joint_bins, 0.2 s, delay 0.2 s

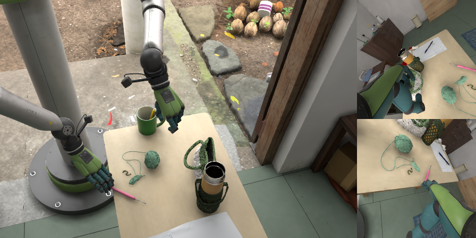R joints 41 3 -117 50 10 -31 77, 408 17 10, -6 -16 -98, 82 56 -14, 96, tips 15 -36 106, 21 130 107, 3 130 108, -12 131 104, -31 125 83. L joints -3 35 -23 102 7 -55 42, 458 285 203, -1 0 -100, -99 -14 1, 22, tips 17 -21 107, 17 -73 108, 6 -43 74, -9 -40 66, -22 -39 60. Camera 1083 -15 1002, -59 33 -74, 45 89 4

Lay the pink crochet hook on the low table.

128 121 128 115 134 133 122 255 128 128 128 128 128 128 128 128 128 128 128 128 128 128 128 128 128 128 128 128 128 128 59 128 128 128 128 128 128 128 128 128 128 128 128 128 128 128
